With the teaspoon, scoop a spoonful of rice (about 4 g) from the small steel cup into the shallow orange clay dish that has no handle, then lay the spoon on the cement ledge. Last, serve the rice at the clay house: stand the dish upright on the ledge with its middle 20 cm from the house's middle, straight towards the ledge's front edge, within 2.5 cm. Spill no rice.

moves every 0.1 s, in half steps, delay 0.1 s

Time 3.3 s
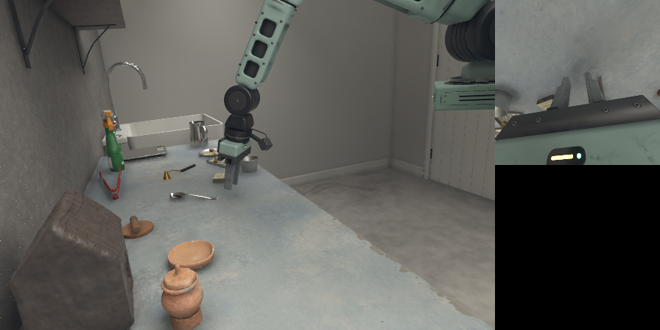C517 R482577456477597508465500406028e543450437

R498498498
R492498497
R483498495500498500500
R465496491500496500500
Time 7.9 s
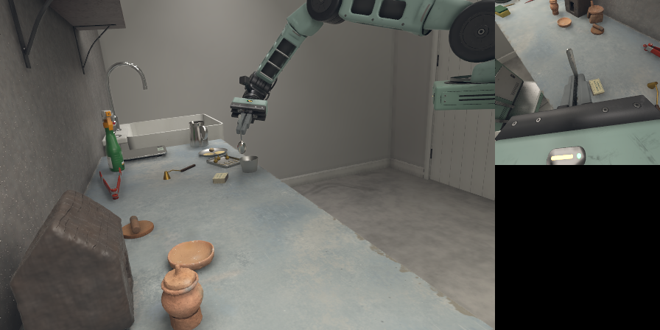C517 R491547493468548418405487529005e561466498

R510504520489512496500
R505502507496506499500
hold
hold
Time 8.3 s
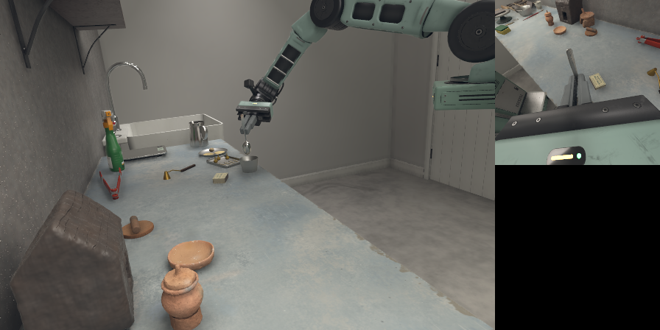C517 R492548496465544417407491535005e563468501

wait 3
R499498496
hold
R501498496
hold
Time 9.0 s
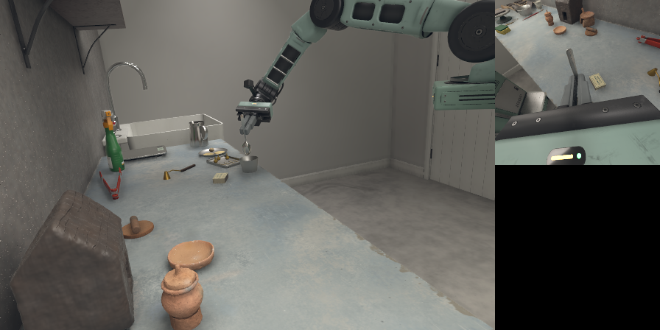C517 R492548495465544417407491535005e563468501

hold
R502506500496500499500
R502516502492500501500
R501526504489502502500
R501530506489502502500
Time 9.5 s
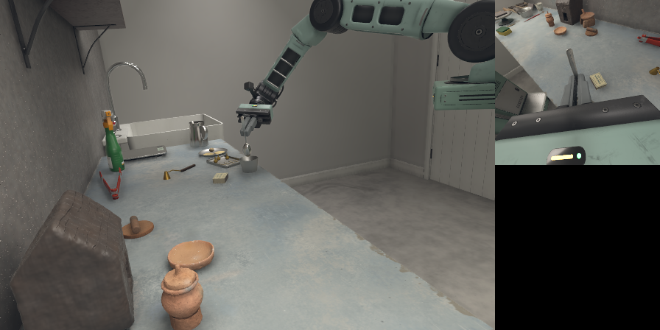C517 R492551496465541416407492535005e563473503

R501532504491502502500
R502528500
R501526496506502499500
R499524492516500499500
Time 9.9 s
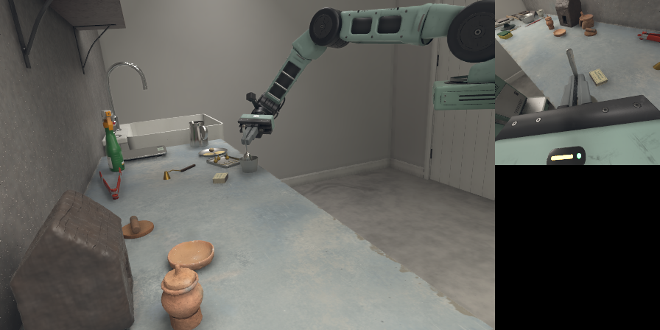C517 R492558497463536415407493537005e563480504

R499520484529500497500e483454470
R500516480540500493500
R500512480548500493500
R499516482548500495500
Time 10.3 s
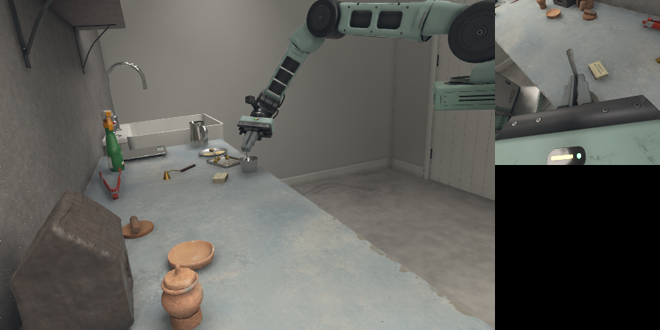C517 R492563494464557426407487535005e559467496

R499520484548500495500
R500522488548500493500
R503522494548500493500
R502520500548500495500
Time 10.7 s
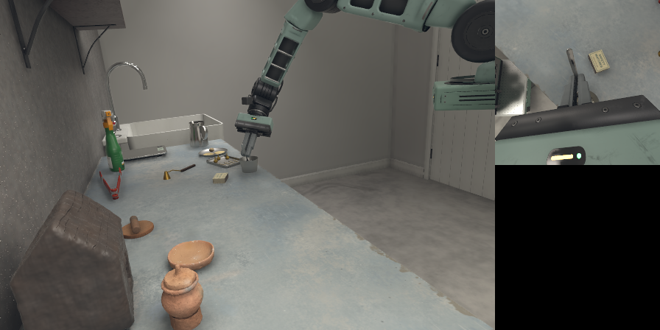C517 R491567491468581452406480529005e555454483

R500514498548500495500
R499508492548500495500
R500506490548500495500
R501506492548500495500
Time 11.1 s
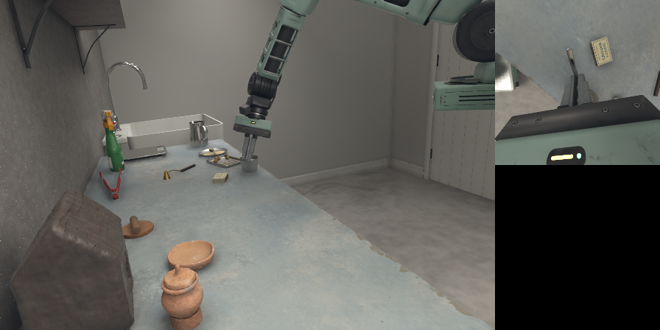C517 R491571491471594483405475520005e551447467

R501508494550500495500
R499506494550500493500
R499506496548500493500
R501504496546500494500
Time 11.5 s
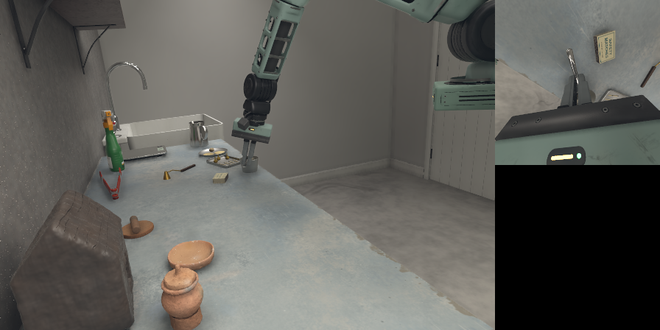C517 R491573490476595518404474510005e544449442

R502500498546500494500
R500494498543500496500
R500492498533500498500
R500494498523502498500
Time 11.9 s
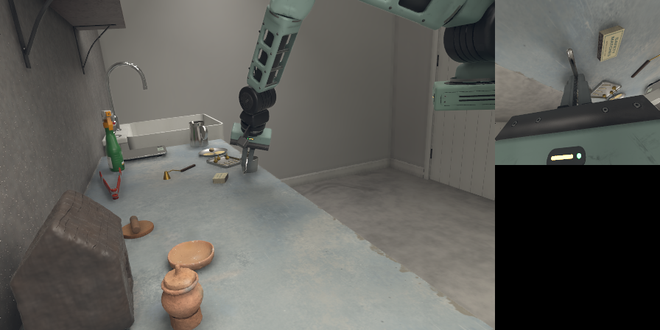C517 R491572489479585547403475501005e540461414

hold
R500498498504500501500
hold
hold
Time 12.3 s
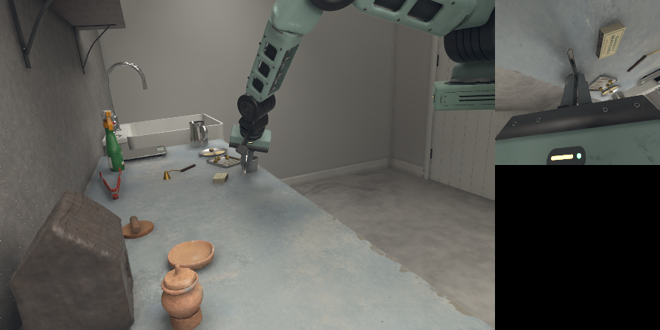C517 R491572489479582554403475500005e540465408

hold
hold
R502498500
R504498503
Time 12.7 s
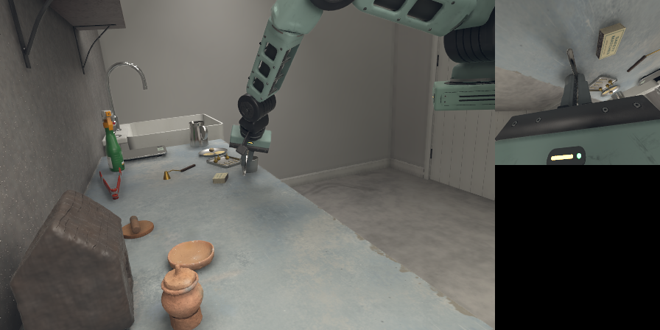C517 R491572489479582554403475500005e540465408

hold
hold
hold
hold
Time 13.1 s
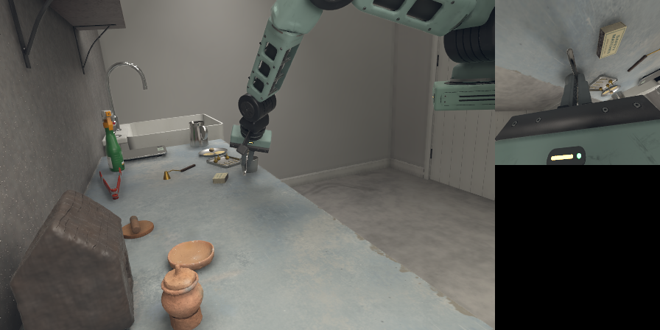C517 R492572490479582554403475500005e540464409

hold
hold
R501498494
R500498488500498500500
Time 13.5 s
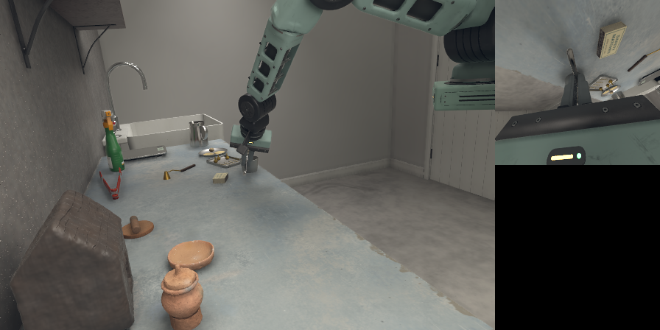C517 R492572490479582554403475500005e540465408

R500496480500496500500
R497496471500494500500
R497496459500492500500
R497496451500492500500
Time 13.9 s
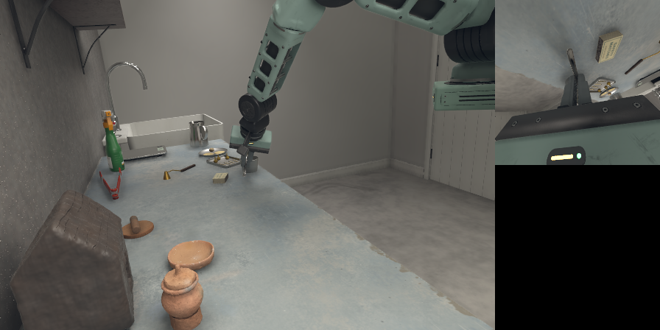C517 R491572485478582553403475497005e542463405

R497494440500490500500
R496496434500490500500
R495496430500488500500
R495498430500488500500
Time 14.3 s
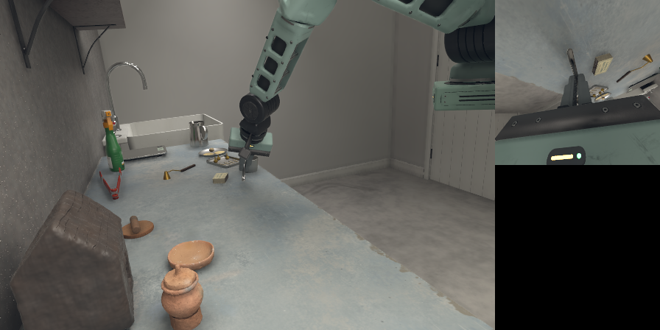C517 R490571471474582551404476490005e546462396

R495498430498488500500
R495498430498488500500
R495498430500488500500
R495498430500488500500
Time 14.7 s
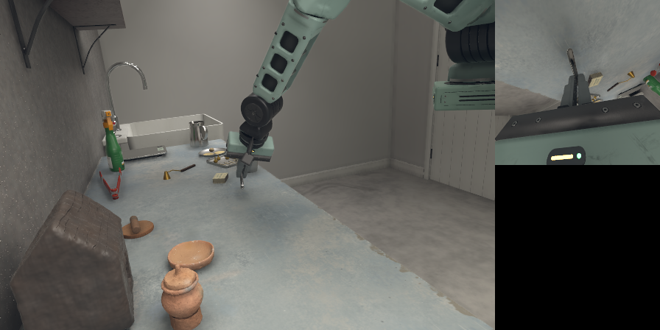C517 R488571456469583547405476481005e551461387

R494498432500488500500
R494500432498486500500
R496500432498486500500
R494498432500488502500
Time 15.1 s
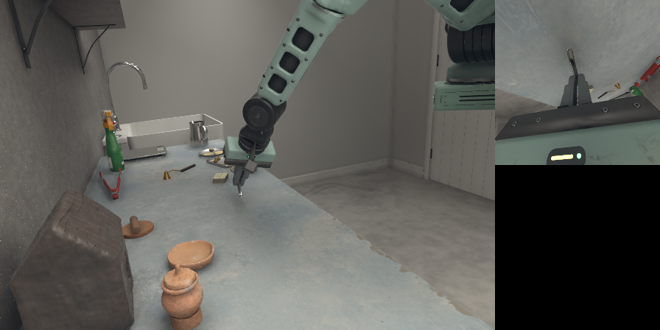C517 R487571441465583544407476472005e556461380

R493498429500488502500
R494498432500488500500
R496498434500488500500
R494500432500488500500
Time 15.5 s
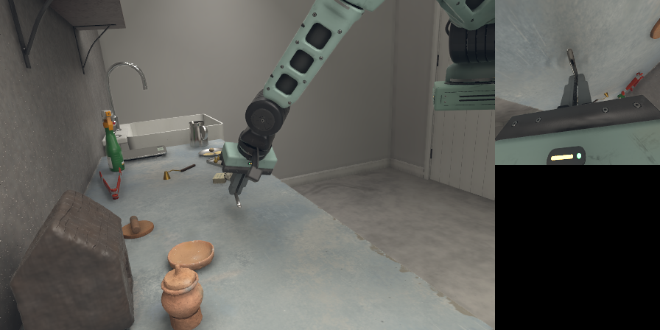C517 R485571426461583540410475463005e562463372

R494500432498488500500
R494498432498486500500
R494498434500486500500
R494498434500488502500
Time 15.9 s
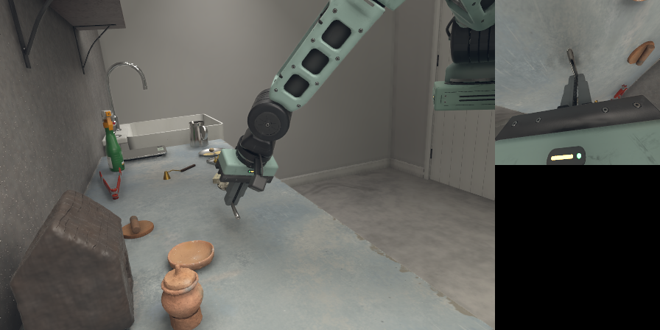C517 R484572411457583536414475455005e567465366

R494498434500488502500
R494500434500488500500
R494500434498488500500
R494498434498488500500
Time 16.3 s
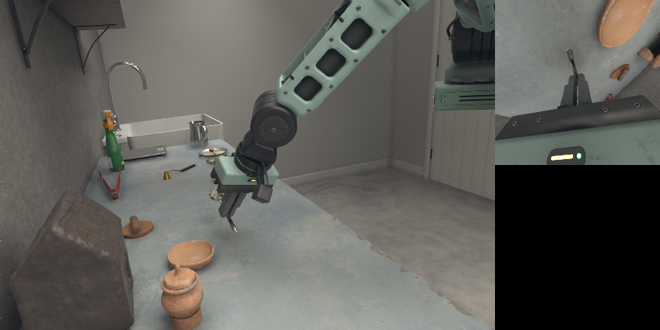C517 R482572397454583531419475447005e572467361

R494500436500488500500e522518478
R494502436500488500500e520520479
R492502433498486502500e515520483
R494502436498488502500e513516486
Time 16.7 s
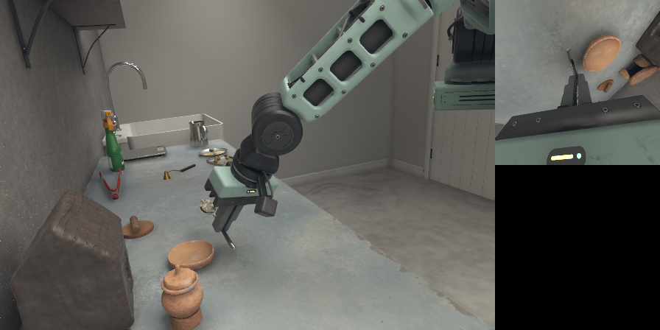C517 R480572382452583526424475440005e576471357

R495504440500488500500
R494504446500490500500
R494504454500492500500
R497502463500492500500
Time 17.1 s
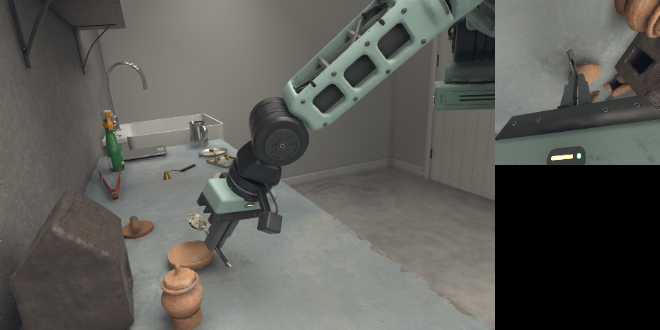C517 R479573370450583522429474434005e578475355

R499500473500494500500
R499502482
R500500490500498502500
hold
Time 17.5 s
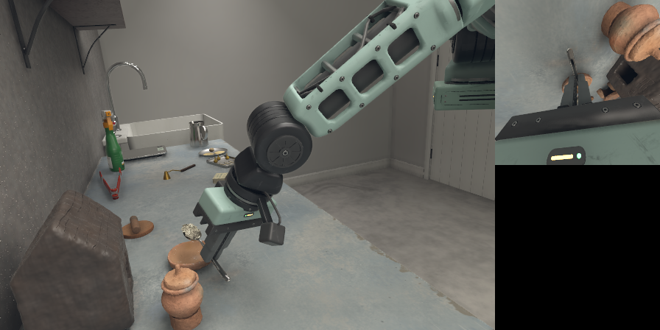C517 R478574364449583520431475432005e579477354

R500498500
hold
hold
hold
R502502498495500495500
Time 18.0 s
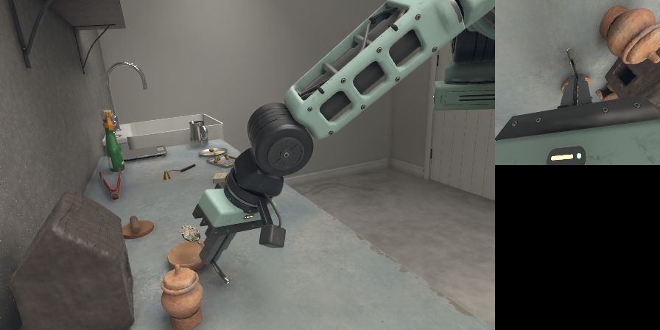C517 R478574364448583520432474432005e579477354

R504504499490500490500
R505506497482500487500
R507506493475500481500
R505500493471500478500
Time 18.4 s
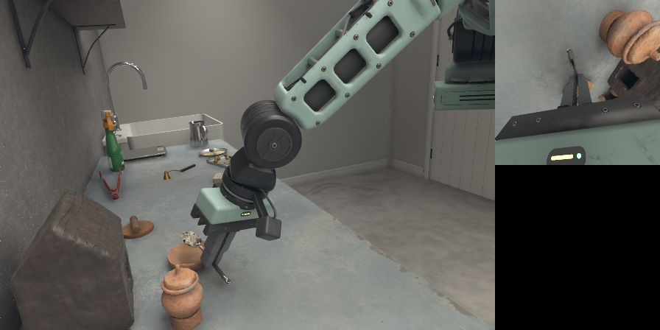C517 R479576363457590509429473435005e570469362

R503494492471502478500
R503488494469504478500
R501482496469504478500
R496478497469506478500
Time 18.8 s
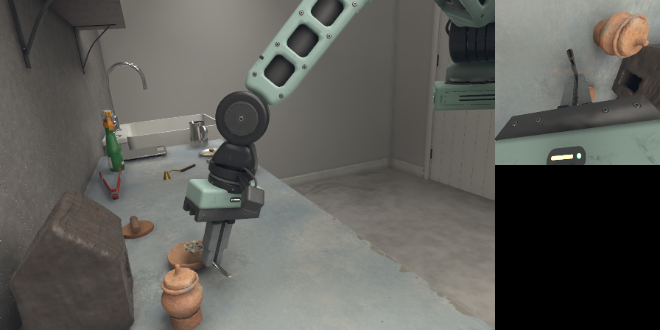C517 R479574362472595489423471443005e559461377

R496480497469508478500
R496482499469508480500
R494480501469508480500
R495480503469506480500
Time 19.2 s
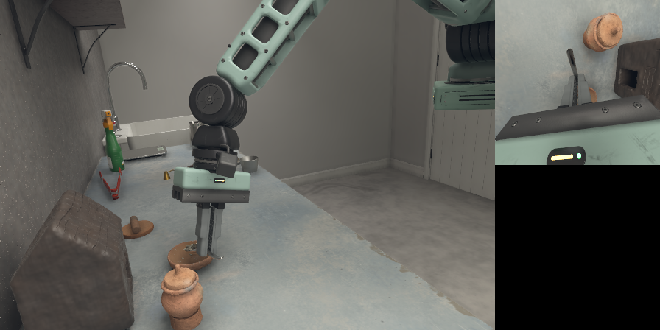C517 R478570362486594468415472455005e550459391

R493480505469508480500
R493478507465510479500e467514559
R492476509461510481500e468516563
R490472512459510482500
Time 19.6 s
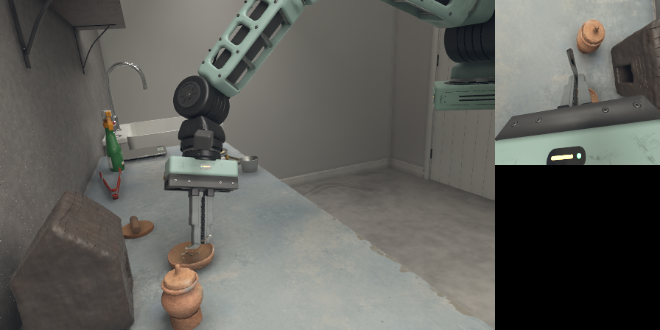C517 R476565363497584445409475468005e543461404

R489472514459510482500
R489476516459510482500
R488476518457510482500
R488478520457512482500
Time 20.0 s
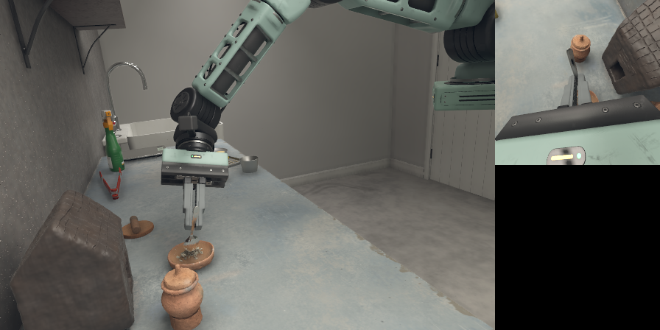C517 R473560367502562422404481482005e537467419

R488480522459512482500
R488484522459510482500
R490488523458510484500
R492490523460510484500
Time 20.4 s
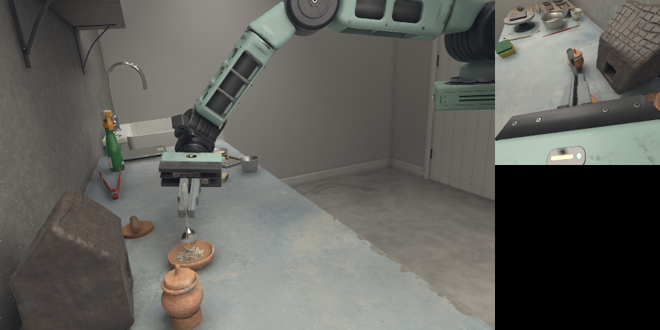C517 R470557372501535406401490495005e533478433

R492492521466510486500
R493494515474506489500
R497496508483504493500
hold
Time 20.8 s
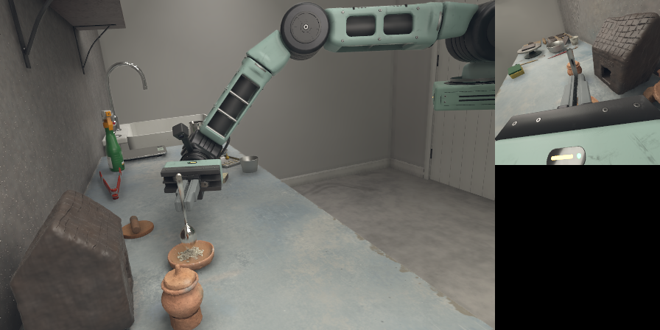C517 R468555376498515401400499502005e531488440

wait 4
R502500498
hold
hold
hold
R503496494506498501500
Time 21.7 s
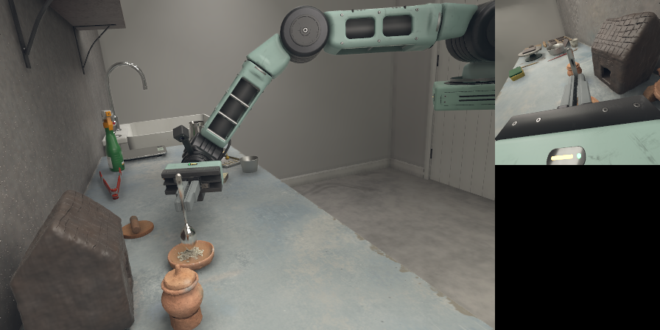C517 R468556375498515401400499502005e531488440

R504494491514498503500
R505490483525496507500
R506488477537492509500e509434449
R507488473545490508500
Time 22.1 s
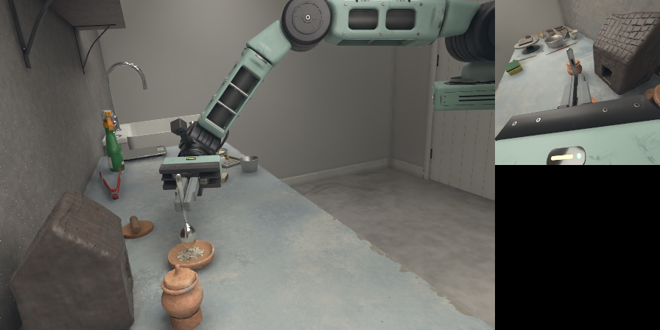C517 R469554372501532405400495498005e533478433

R509492475549490509500
R511498486549490511500
R513502498549490511500
R516510515549490509500
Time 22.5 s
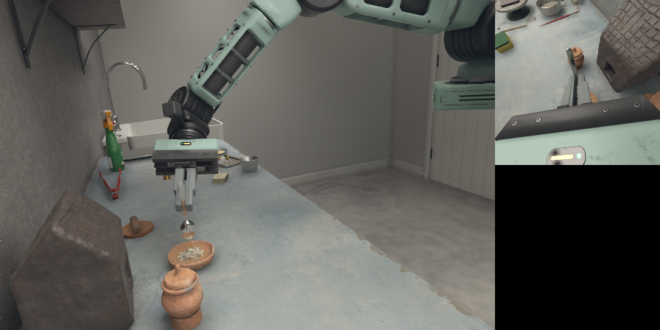C517 R471554369504564423401490487005e537465420

R517516530549490509500
R518520544551490511500
R519524552551490511500
R520526555549490509500
